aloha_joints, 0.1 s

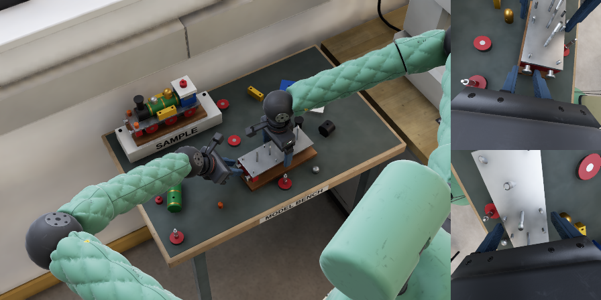R joints 90 63 -114 116 -102 68 -24, 650 -351 69, 1 0 -100, 98 -18 1, 98. L joints 89 14 -120 93 128 -22 126, 699 -225 55, -13 -70 -70, -98 17 1, 31. Torso joints 803. Base. Camera -73 438 1552, 45 -37 -81, -67 -74 -4
[1.547, 0.245, -2.090, 1.617, 2.242, -0.378, 2.196, 0.28, 1.567, 1.096, -1.990, 2.031, -1.787, 1.191, -0.412, 0.89, 0.803, 0.000, 0.000, 0.000]

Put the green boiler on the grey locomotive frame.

[1.554, 0.256, -2.092, 1.627, 2.236, -0.375, 2.197, 0.28, 1.574, 1.100, -1.984, 2.036, -1.779, 1.201, -0.414, 0.89, 0.803, 0.000, 0.000, 0.000]
